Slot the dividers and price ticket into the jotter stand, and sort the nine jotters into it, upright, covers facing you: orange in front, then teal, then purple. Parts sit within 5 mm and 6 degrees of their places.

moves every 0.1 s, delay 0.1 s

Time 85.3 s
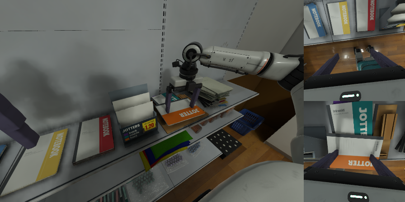C536 R535585349499600501597500526128e601525313 L431541268500600500589500547128e391487205 E472536

hold
hold
R503497499500502502460
R506489500501503505460
R513483501504506511460
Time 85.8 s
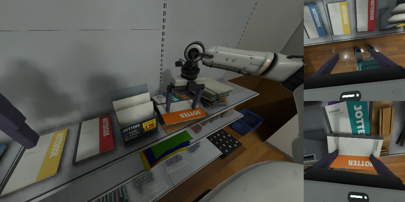C537 R536584347498600501598502518128e602525312 L431541268500600500589500547128e392487205 E472536

R520480501506510518460
R523482502507512523460
R524486502507512524460
R523491502507512524460
R523495502508512524460
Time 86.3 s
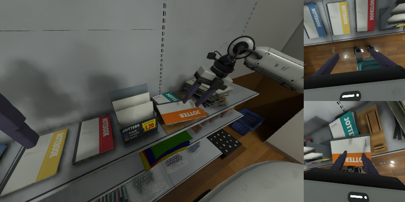C537 R547575348463591517593537502049e621538292 L431541268500600500589500547128e391487205 E472536

R523499502508512525474e516545442
R523501502508512525500
R522504502507512524500
R521506501507512524500
R519508501508512525500e484546449
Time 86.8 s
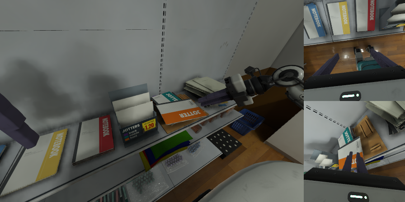C537 R559575349433562540565576491016e628561260 L431541268500600500589500547128e391487205 E472536

R518509501508513525500e477546453
R514511500507512525500e476535455
R510513498507511524500e481517456
R506513497507510522500e495490460
R505512497507510520500e506474470
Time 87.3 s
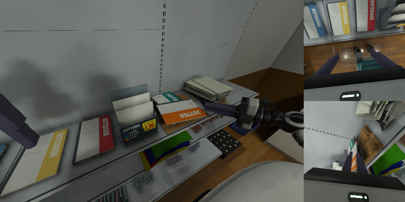C537 R567581349425520563521598495016e618581235 L431541268500600500589500546128e391487205 E472536

R505512498505509515500e507477483
R504509499503507510500e503488492
R501504500502503506500e501496497
hold
R499500500500500500500
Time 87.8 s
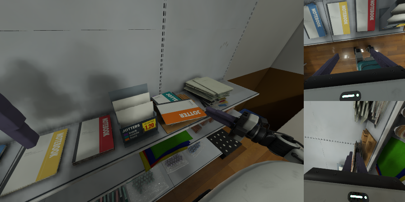C537 R568586348431500572500600500016e620572226 L431541268500600500589500547128e391487205 E472536

hold
hold
R494499499e502496501
R487499498e504492502
R485500498e505491503
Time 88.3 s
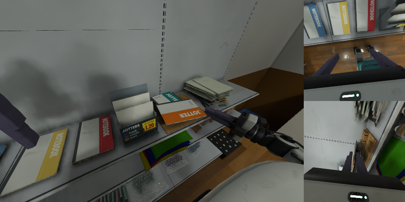C537 R566585348431500572500600500016e620571226 L431541268500600500589500546128e391487205 E472536

R486501498500500500484e504493503
R492500499
R497500499
hold
R500498500
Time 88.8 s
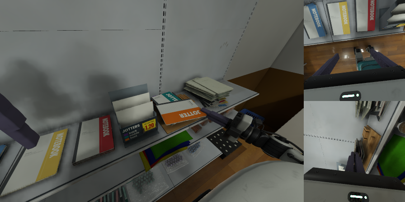C537 R562586347431500572500600500005e622569227 L431541268500600500589500547128e391487205 E472536

R500489500e505490502
R500479500501499500500e509480503
R501471496505494498500e510477506
R503465493511489496500e509481509
R502463490516484495500
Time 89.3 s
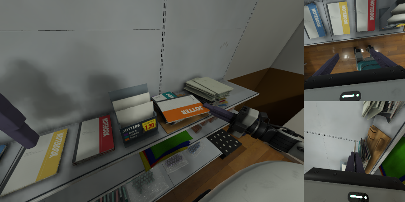C537 R562576346427499568503600505005e625561228 L431541268500600500589500547128e391487205 E472536

R498463489520481494500
R491465489522480493500
R483467489522480493500
R473468490522480493500
R466468492522480493500
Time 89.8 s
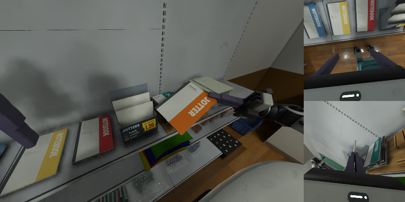C537 R557557340407491534508589544005e629558240 L431541268500600500589500546128e391487205 E472536

R460469492522480492500
R456469493522481493500
R453469493521481493500
R453470494521480493500
R452471496522481493500
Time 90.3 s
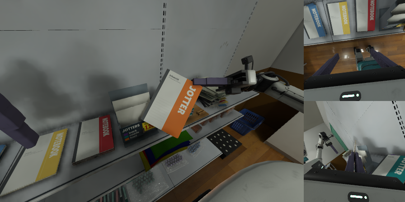C537 R534540336400501494496563577005e629552268 L431541268500600500589500547128e391487205 E472536

R452472497522481493500
R451473498521481493500
R449476500521482493500e460455555
R449478501522483493500
R451481502521484493500
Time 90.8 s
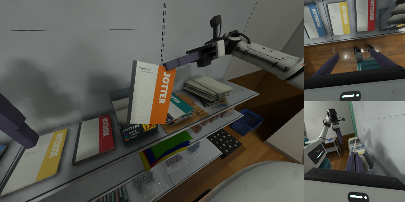C537 R507526335410524463470530591005e614532300 L431541268500600500589500546128e391487205 E472536

R458487504515487495500
R468493506510491497500
R481501510504496498500
R490506511500499499500
R496505508
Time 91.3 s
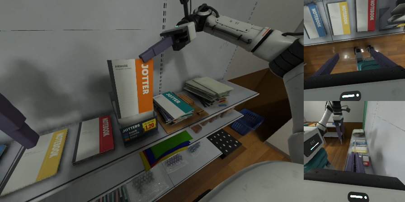C537 R490522339421540454456514588005e592516316 L431541268500600500589500547128e391487205 E472536

R499501503499500500500
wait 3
R500500500
hold
hold
R499505501500500499500
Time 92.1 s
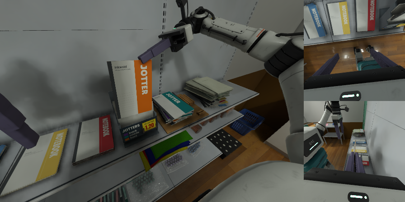C537 R489523340421540453455515588005e589516317 L431541268500600500589500547128e391487205 E472536

R498509502
R499510501
R501509499
R503505500
R504502502
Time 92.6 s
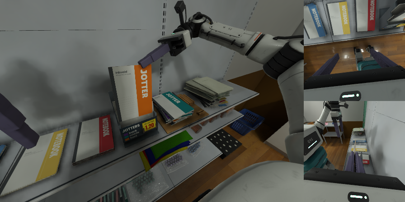C537 R489527340422541453456516588005e590518317 L431541268500600500589500547128e391487205 E472536

R501501500501500498500
R496503497502500496500
R494507495503499496500e496492500
R495511495502499497500
R498518495
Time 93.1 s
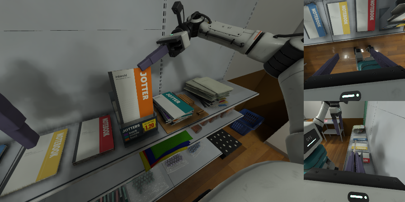C537 R488530339424546454455515588005e589517317 L431541268500600500589500546128e391487205 E472536

R501526495
R503531494500500500500
R503532494
R502525495
R502516497
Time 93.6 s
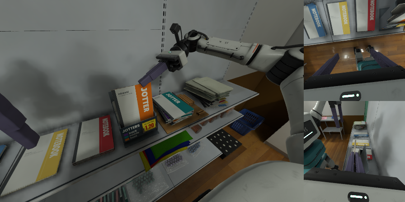C537 R488545336424547454456515588005e594522317 L431541268500600500589500547128e391487205 E472536

R501508498
hold
hold
R500500500500500500510
R500500500500500500508
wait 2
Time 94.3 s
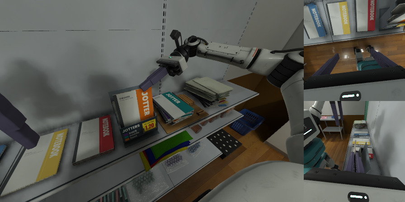C537 R489548335424547454456515588005e595524316 L431541268500600500589500547128e391487205 E472536

hold
hold
R500499500
R503492503
R507484507501500498540
R513484514505499493540e490482501
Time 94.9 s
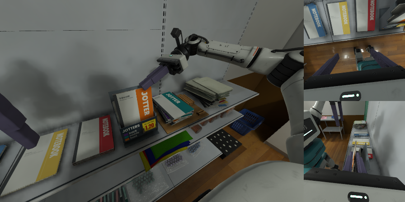C537 R490545336425547454456515588013e595523316 L431541268500600500589500547128e391487205 E472536

R518490520510498487540
R524504525514497481540
R529518526516496477540
R533533526517496476540
R534543525518496476540
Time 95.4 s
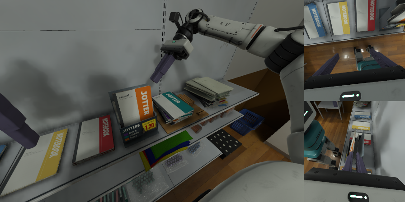C537 R502547348446576465455509589013e587513317 L431541268500600500589500547128e391487205 E472536

R535548523518496476540e497492498
R534549523517496476540e497493498
R532548522516497477540e496496500
R530544519515497479540
R523533514512497484540e500504502
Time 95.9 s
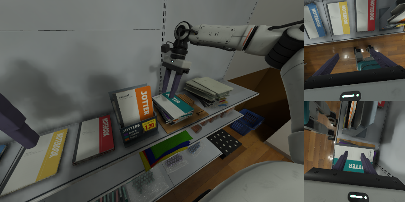C537 R520573360487599490451502587053e585510317 L431541268500600500589500547128e391487205 E472536

R514522509508498490540e500508504
R507511505504500495540e501506502
R502504501501500498535
R500500500500500500500
hold
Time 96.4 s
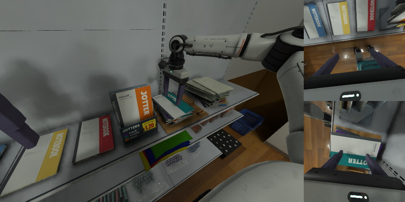C537 R526581364500600500449500586101e585512318 L431541268500600500589500547128e391487205 E472536

hold
hold
R500506499
R500511499
R500513500
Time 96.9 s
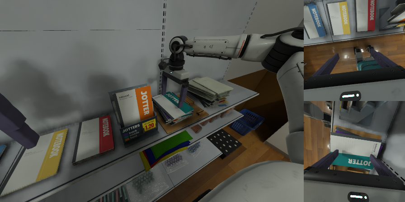C537 R526582364500600500449500586128e585512318 L431541268500600500589500547128e391487205 E472536

R500511500
R500509500
R500507500500501500500
R501505499500506500500
R502504497500511500500
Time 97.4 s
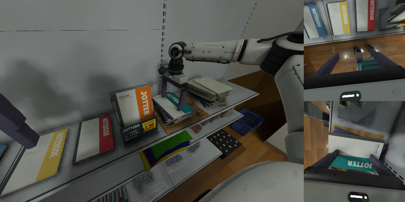C536 R526587364500600500450500587128e585514319 L431541268500600500589500547128e391487205 E472536

R505504495500519500500
R507504493500526500500
R507504492499529500500e510507497
R507504493500530500500
R508504493500530500500
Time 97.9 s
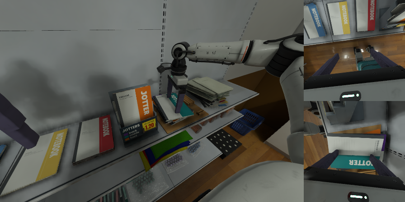C536 R528586361500600500489500599128e589515317 L431541268500600500589500547128e391487205 E472536

R509504492499531500500
R508504492499531500500
R507504491500530499500
R506504491500530499500
R505504490499531500500e509507497
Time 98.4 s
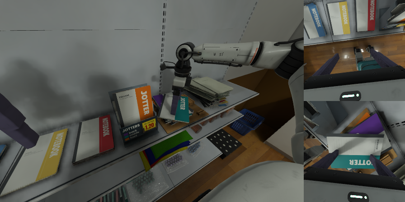C537 R532586357500600501543499590128e594516315 L431541268500600500589500547128e391487205 E472536

R505504490499531500500e508506497
R504504490500530500500
R504504490500530500500
R504504490499530500500
R504504490499529499500
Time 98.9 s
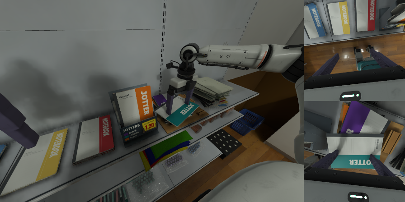C536 R534587352499600501584500554128e598518313 L431541268500600500589500547128e391487205 E472536

R503504491499527499500
R503504493499522500500
R503504495499515500500
R502504497
R501504499499503499500
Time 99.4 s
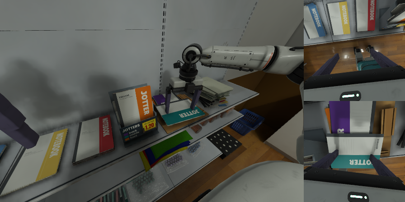C537 R535587348500600500598500519128e600519311 L431541268500600500589500547128e391487205 E472536

hold
hold
R503496500500502502460
R506488500501503505460
R513483501504506512460
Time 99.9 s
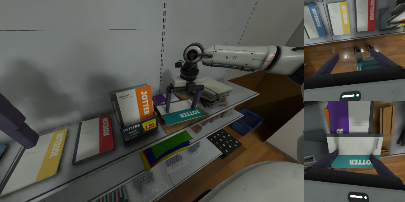C537 R535585348498600500598502517128e601519310 L431541268500600500589500547128e392487205 E472536

R520482502506510518500
R524483504507512522460
R524486504508512524460
R523491504508512524460
R523495503508512524460e518562451
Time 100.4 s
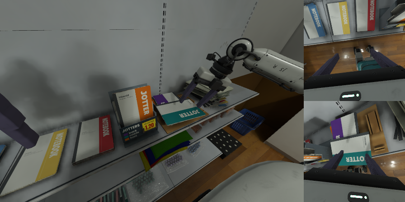C537 R546576349462591517593538501088e621538292 L431541268500600500589500547128e391487205 E472536

R523499503507512524500e508564451
R523503503507512524460e499562450
R523505503508512524468e491557450
R522505503508512524500e483554452
R519507503507512524500e480544453
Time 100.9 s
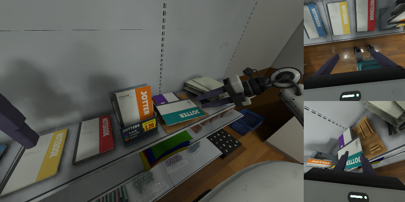C537 R559577351433562541565576491046e624572265 L431541268500600500589500547128e391487205 E472536

R517509502507512525500e482529450
R514511500508511524500e484519450
R510511499508511523500e491503452
R506512498507510522500e505479455
R505513498506510520500e512467465
